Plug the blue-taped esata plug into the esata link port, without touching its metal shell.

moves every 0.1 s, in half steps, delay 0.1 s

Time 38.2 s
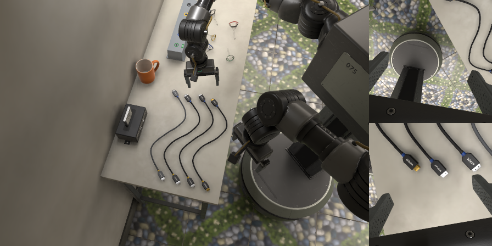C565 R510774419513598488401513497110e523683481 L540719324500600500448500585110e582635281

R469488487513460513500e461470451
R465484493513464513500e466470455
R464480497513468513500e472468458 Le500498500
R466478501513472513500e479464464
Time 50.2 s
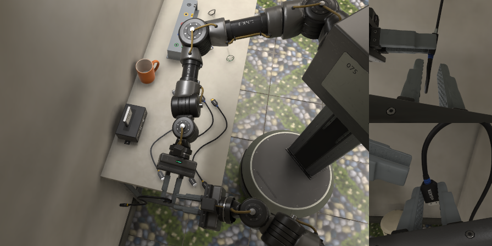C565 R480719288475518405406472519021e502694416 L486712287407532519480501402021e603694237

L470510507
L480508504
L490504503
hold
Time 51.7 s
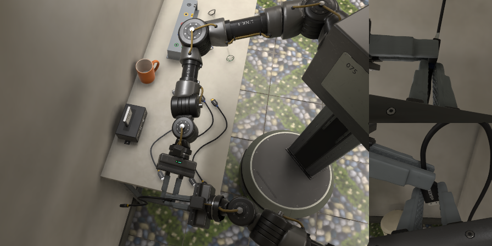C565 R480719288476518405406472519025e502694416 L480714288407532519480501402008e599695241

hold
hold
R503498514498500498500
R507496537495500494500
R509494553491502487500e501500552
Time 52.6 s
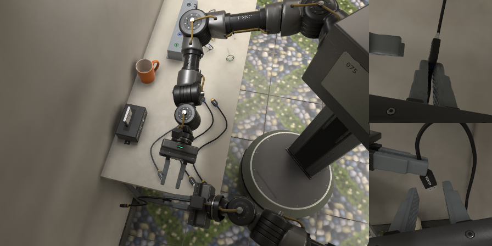C565 R482717299476513404403489523034e503696428 L480714289407532520481504402008e599695241

R498490498479504468500e506524503 L500500498575474485500
R498490500479506468500e506522499 L500500500589468482500
R498490500481506470500e506522497 L500500502594466479500
R498488502481504470500 L500498502596466479500
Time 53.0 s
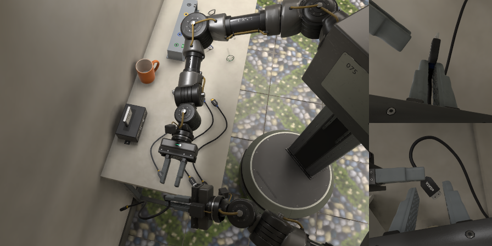C565 R481715299474504404405517526034e504701429 L480714288407532519501554416008e599703244

R496488500479504468500 L500498500596466479500
R496490500479506468500 L500500498598466479500
R496490500481506468500 L500500500598466479500
R496490502481504468500 L500500500598466479500
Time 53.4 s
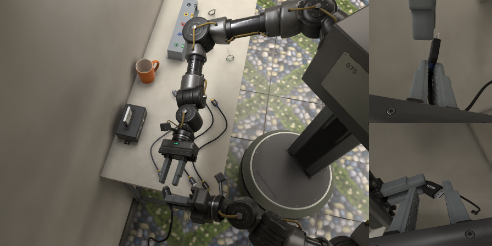C565 R480713300471497405413543525034e506707429 L480714288407532520528593476008e599714250

R496490502479504468500 L500500502598466479500
R496490502479506468500 L500500502598466479500
R496490500481506470500e507518491 L500500500596466479500
R496490500481504472500e505514493 L500500500596466479500
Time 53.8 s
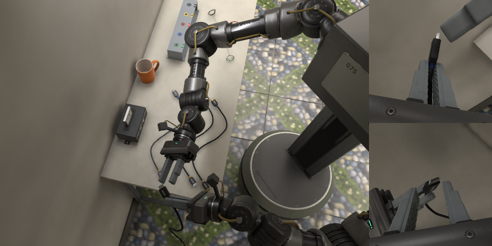C565 R479711300465490407428566520034e508712428 L480714288408532520538576552008e597723259

R498492500484504475500e505516493 L500498500596464479500
R498494502488504483500 L500498500587468480500
R500496502495502492500 L500500500567476486500
L500500500539486492500
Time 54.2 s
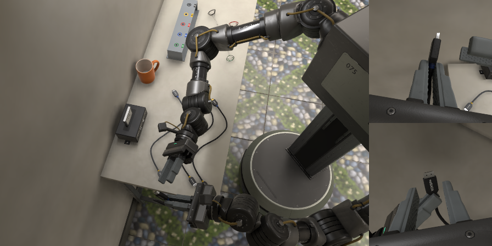C565 R479709300461487409441580514034e509715427 L480714288407532520526517595008e595730270

R502500498500500500500 L502498500516494497500
hold
L500500500500500500500
hold
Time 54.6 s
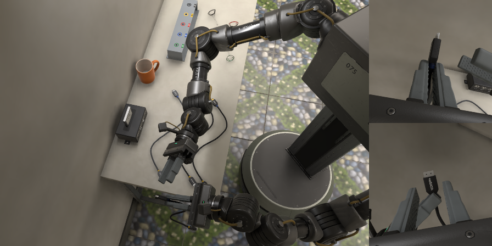C565 R479709300460487409442581513034e509715426 L480714288407533519520499598008e595732274

hold
hold
hold
hold
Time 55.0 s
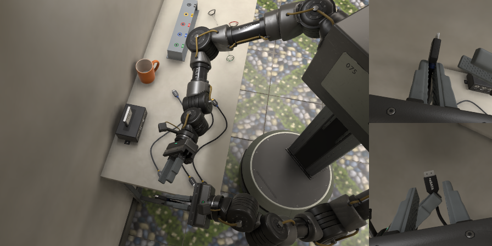C565 R479709300460487409442581513034e509715426 L480714288407533520520499598008e594732274

hold
hold
hold
hold
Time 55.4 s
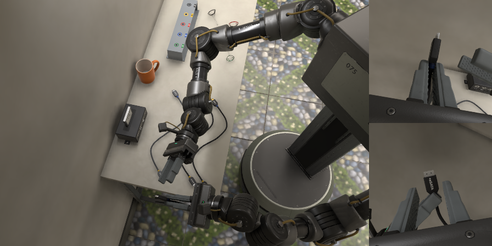C565 R479709300460487409442581513034e509715426 L480714288407533520520499598008e594732274

hold
hold
hold
hold
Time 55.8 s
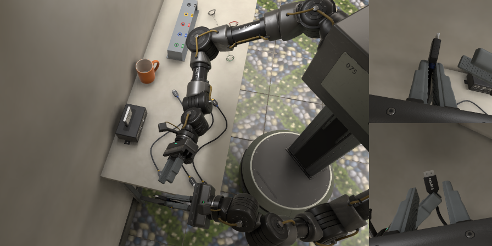C565 R479709300460487409442581513034e509715426 L480714288407533520520499598008e594732274

hold
hold
hold
hold
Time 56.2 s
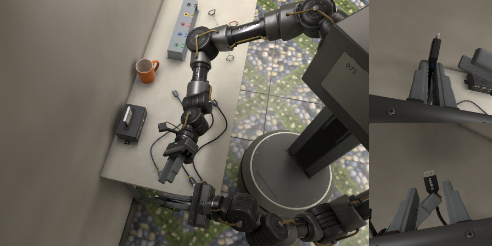C565 R479709300460487409442581513034e509715426 L480714288407533520520499598008e594732274

hold
hold
hold
hold
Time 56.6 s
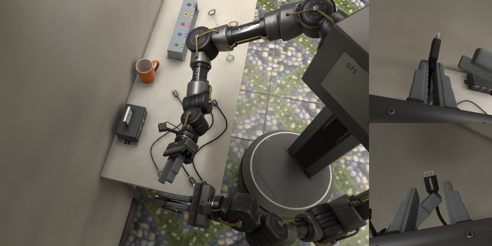C565 R479709300460487409442581513034e509715426 L480714288407533520520499598008e594732274

hold
hold
hold
hold
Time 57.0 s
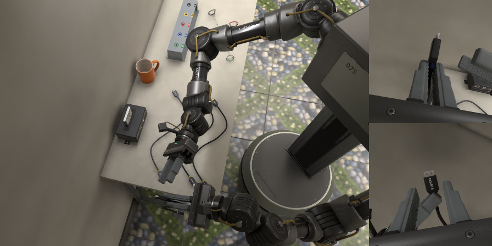C565 R479709300460487409442581513034e509715426 L480714288407533520520499598008e594732274

hold
hold
hold
hold
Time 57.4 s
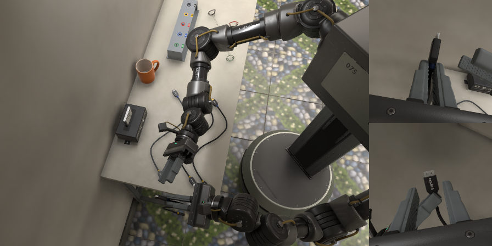C565 R479709300460487409442581513034e509715426 L480714288407533520520499598008e594732274

hold
hold
hold
hold
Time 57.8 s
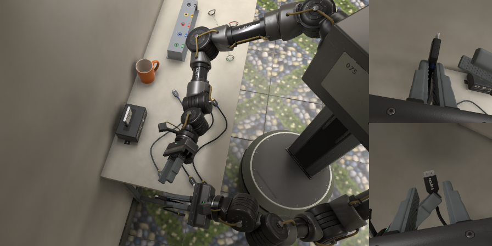C565 R479709300460487409442581513034e509715426 L480714288407533520520499598008e594732274

hold
R496498478
R490498457
R487500449
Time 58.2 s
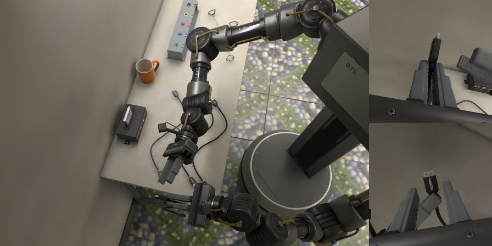C565 R478709299460486409442581513034e509715425 L480714289407533519520499598008e594732274

R490500453
R493498467
R496498480
R499500492
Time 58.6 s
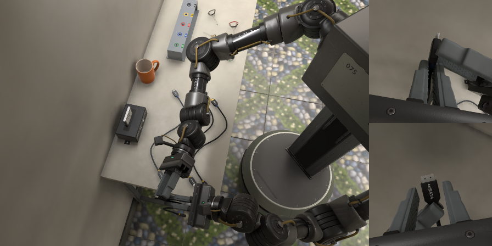C565 R476709289460487409442581513034e509716415 L480714288407533520520499598008e594732274

hold
R500500500
R500500500500500500466
hold
hold
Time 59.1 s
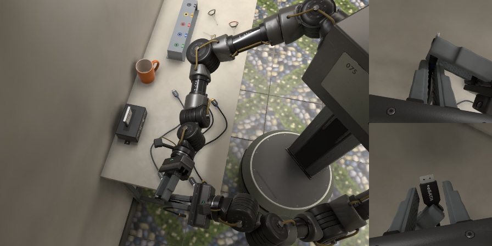C565 R476709287460486409442581513034e509716414 L480714288407533520520499598008e594732274

hold
hold
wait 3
L502498500500500500510
L502498500500500500508
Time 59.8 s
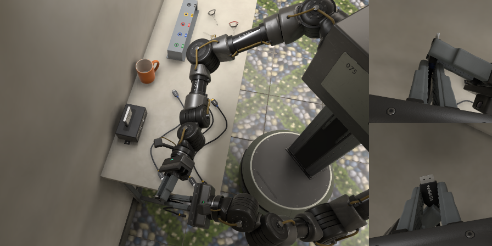C565 R476709287460486409442581513021e509716414 L480714288407533520520499598008e594732274

hold
hold
L512496497500500500504
L535488493
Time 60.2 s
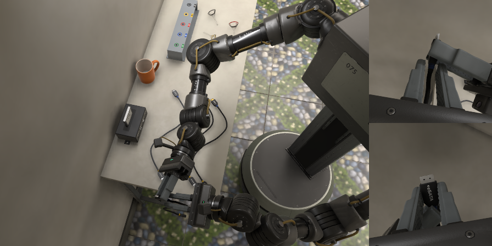C565 R476709288460487409442581513021e509716414 L480714288407533519520499598016e594732274

L559482486500500500512
L577476483
R499504512506502495500 L586476478500502500508
R493514535515506491500e489476537 L592482473e538506454
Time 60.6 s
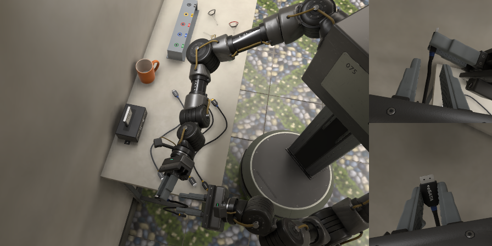C565 R476709288460486409442581513021e509716414 L491710286407532519520499598028e599735271

R489522553523508486500e485466554 L594488469500500500505e555498425
R488526563527510485500e485462560 L593494467e575486399
R488528565529510483500e487460559 L587500468502502498503e583478394
R488530563528510481500e489456553 L572500473e572476415
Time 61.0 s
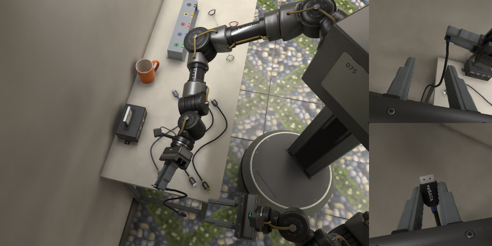C565 R473714298454504411451582529021e507710424 L511707279407532519519499598041e611735256

R486532568530510481500 L548502481e549484447
R486532570531510483500 L520500494
R485530572531512483500
R485530572530512481500
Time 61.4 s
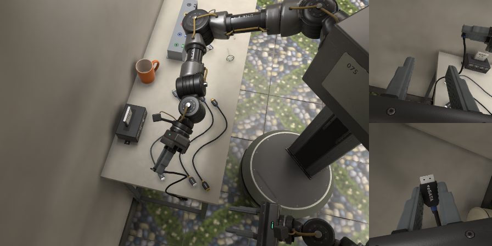C565 R471720312450528418464579549021e505701434 L522707275407532520520498598044e621732244

R487530572532512481500
R490530569532510481500e493450511
R490530569530510481500e494452505
R489530571530512481500
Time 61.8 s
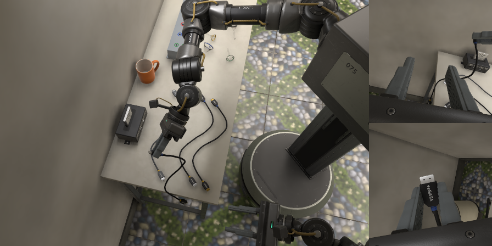C565 R468727327449552431479570569021e503692439 L522707275408533520520498598044e621731244

R488536569530512481500
R490548565531512483500 L500500500
R494562561531510483500
R495572553529510483500
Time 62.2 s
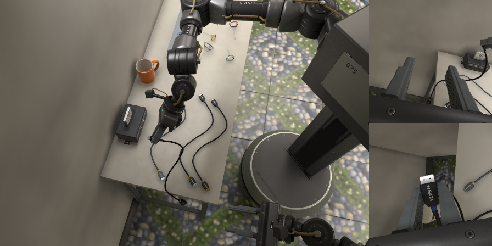C565 R465735343451571449494555583021e503685440 L522707275408533520520498598044e621731244

R495584551529510483500
R496594549529510483500
R496598547527510483500
R496596547525510486500e499524468
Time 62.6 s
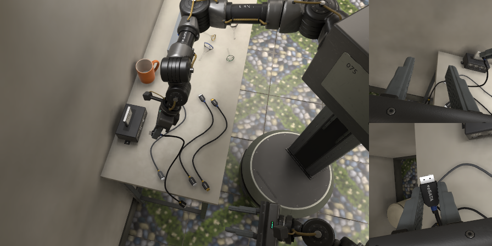C565 R464752354458585469506536593021e502688435 L522707275408533520520498598044e621731244

R496594549527510485500e499522466
R498594548527510485500e500526460
R496590545525508486500
R490586541523508488500
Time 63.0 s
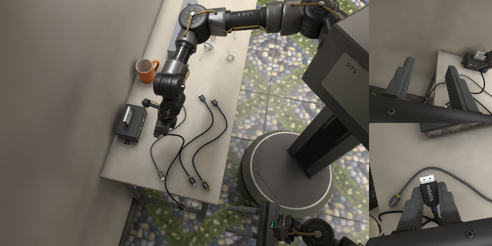C565 R463773364467594489516517597021e502694428 L522707275408533520520498598044e621731244

R483576536517508490500
R477562528513506493500
R472544521
R471528513504500500500
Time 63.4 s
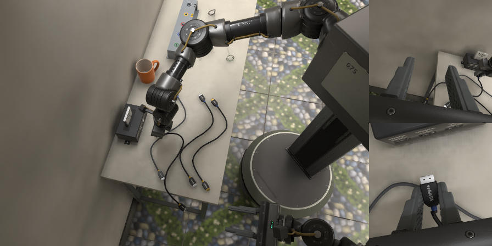C565 R460790372475597504522502598021e503701419 L522707275408533520520498598044e621731244

R473514509
R476504504
R484500503
hold
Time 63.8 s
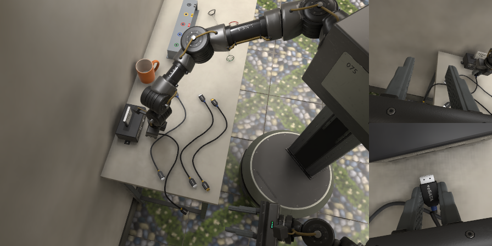C565 R454794374475597506522500598021e504702415 L522707275408533520520498598044e621731244

R498500500
hold
hold
hold
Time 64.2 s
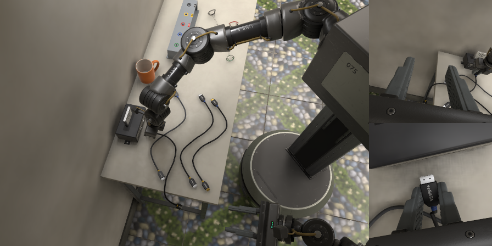C565 R453794374475597506522500598021e504702415 L522707275408533520520498598044e621731244

hold
hold
hold
hold
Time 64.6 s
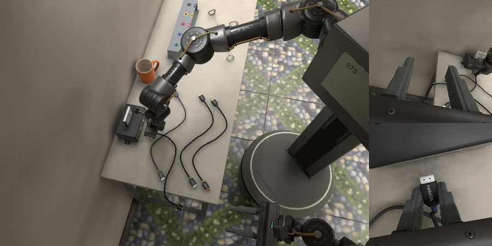C565 R453794374475597506522500598021e504702415 L522707275408533520520498598044e621731244

hold
hold
hold
hold
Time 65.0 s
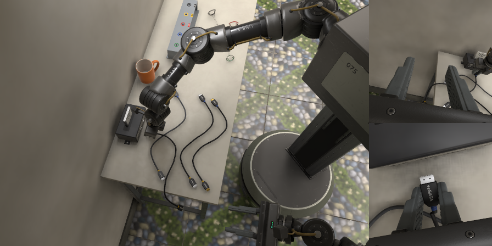C565 R453794374475597506522500598021e504702415 L522707275408533520520498598044e621731244

hold
hold
R494500505500502500500
R491500507
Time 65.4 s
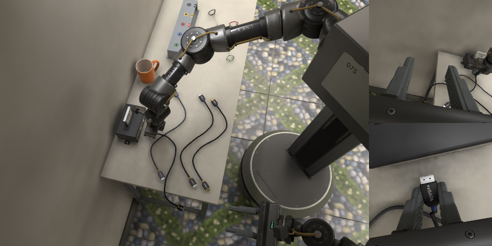C565 R453794375475597506522500598021e504702415 L522707275408533520520498598044e621731244

R490498505
R490498505
R491500507500502500500
R492500505
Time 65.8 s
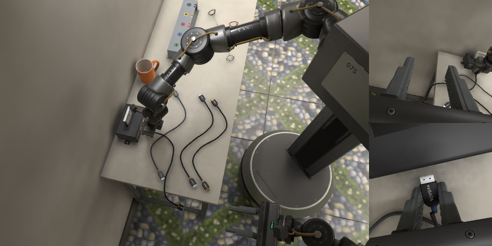C565 R450794376475597506523500597021e504702414 L522707275408533520520498598044e621731244

R492500505
R490498505
R490498503
R490500503
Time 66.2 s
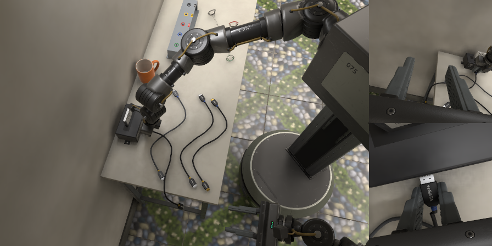C565 R449794377475597506524500597021e504702413 L522707275408533520520498598044e621731244

R490500503
R488500503
R484500503
R482500504
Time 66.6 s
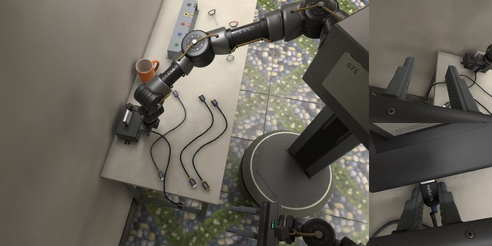C565 R447794377476597506524500597021e504702411 L522707275408532520520498598044e621731244

R480500506
R478500506
R476500506
R478500506
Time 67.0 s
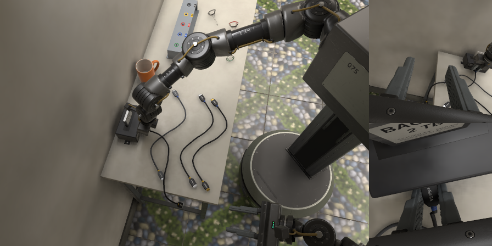C565 R446794377477597506523499597021e504702409 L522707275408532520520498598044e621731244

hold
R480500506
R484500503
R490500503
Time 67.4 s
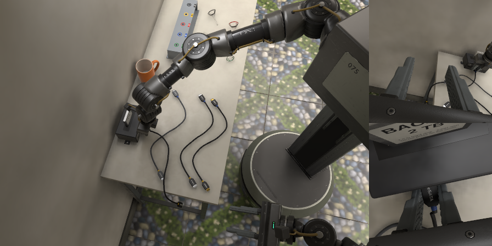C565 R446794377477597506523499597021e504702408 L522707275407532520520498598044e621731244

R494500501
R498500500
hold
hold
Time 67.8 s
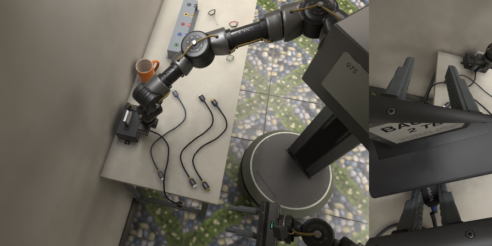C565 R446794377476597506523500597021e504702410 L522707275408533520521498598044e621731244

R500500500 L500500500
R502500500
hold
R504500500
hold
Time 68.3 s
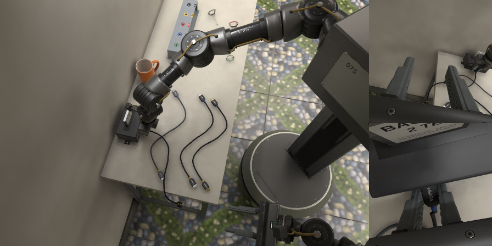C565 R446794377475597506523500597021e504702411 L521707275408533520520498598044e621731244

hold
R502500500
R502500500498500498515
L502500500
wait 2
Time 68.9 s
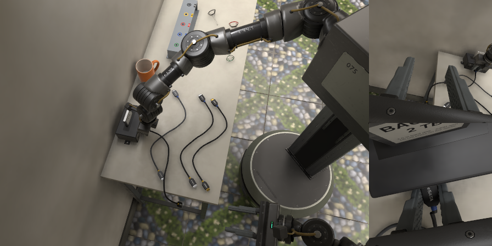C565 R446794377476597506523500597029e504702411 L522707275408533520520498598044e621731244

R502496500500502500503
R510482497
R520466494500500502504
R533456493e489472535
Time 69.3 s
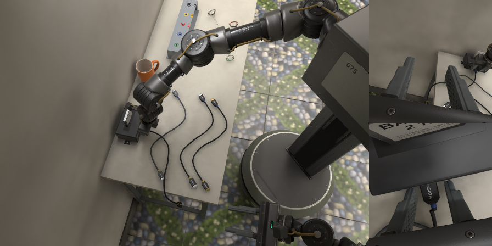C565 R447792377476597506524500597039e504702412 L522707275408533520520498598044e621731244

R543452492500500500504
R549452489
R551456487500500498503
R545462488
